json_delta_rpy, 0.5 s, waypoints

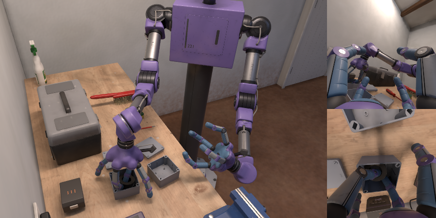R 795 -222 36, 19 -4 -98, 96 -23 19, 11, tips 0 -16 179, 116 0 177, 0 15 178, -116 0 177. L 641 38 177, 7 -81 58, -49 49 73, 124, tips 0 72 179, 72 0 178, 0 -71 179, -71 0 178. Camera 1412 18 887, -79 -12 -60, -19 98 4

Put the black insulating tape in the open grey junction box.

{"right": {"position": {"x": -0.1, "y": 0.0, "z": 9.7}, "grip": 0.08, "thumb": {"thumb_x": 0.0, "thumb_y": -2.2, "thumb_z": -0.2}, "index": {"index_x": 4.0, "index_y": 0.0, "index_z": -2.0}, "middle": {"middle_x": 0.0, "middle_y": 1.9, "middle_z": -0.4}, "ring": {"ring_x": -4.0, "ring_y": 0.0, "ring_z": -2.0}}, "left": {"position": {"x": -0.1, "y": 0.0, "z": 0.0}, "thumb": {"thumb_x": 0.0, "thumb_y": 0.0, "thumb_z": 0.1}, "index": {"index_x": 0.4, "index_y": 0.0, "index_z": 0.0}, "ring": {"ring_x": -0.4, "ring_y": 0.0, "ring_z": 0.0}}}
